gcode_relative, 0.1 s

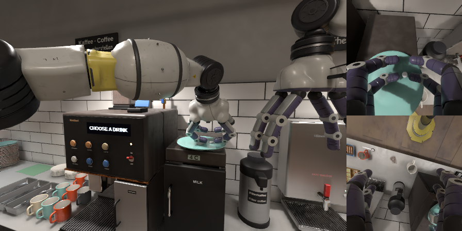R 565 -356 75, 0 0 -100, 0 100 0, 202, tips 29 -117 235, 29 116 235, -29 116 235, -29 -116 235. L 840 -170 34, 61 -22 -76, -29 -96 5, 26, tips 29 26 210, 29 -26 211, -29 -26 211, -29 26 211. Camera 163 1 200, 100 1 -10, 1 -100 0

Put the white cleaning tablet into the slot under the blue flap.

T1 G91 G1 X0.0 Y-0.1 Z0.0
T2 G91 G1 X0.0 Y-0.1 Z0.0 A0.0 B0.0 C0.0 S19.9
T2 M100 (thumb) 0.0 -5.0 0.1
T2 M100 (index) 0.0 4.6 -0.2
T2 M100 (middle) 0.0 4.6 -0.4
T2 M100 (ring) 0.0 -4.6 -0.3
